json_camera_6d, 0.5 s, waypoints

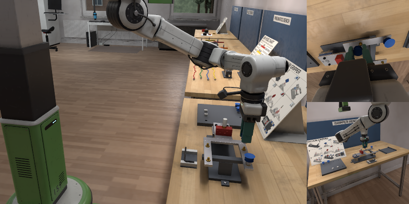R 297 110 854, -2 93 36, -17 35 -92, 28. Base. Camera 528, 2 -93 -36
{"arm": {"position": [0.297, 0.110, 0.854], "rotation": [0.985, 0.076, -0.155, -0.172, 0.351, -0.921], "gripper": 0.028}, "base": [0.000, 0.000, 0.000]}

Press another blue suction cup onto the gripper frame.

{"arm": {"position": [0.294, 0.119, 0.847], "rotation": [0.985, 0.075, -0.155, -0.172, 0.348, -0.922], "gripper": 0.000}, "base": [0.000, 0.000, 0.000]}
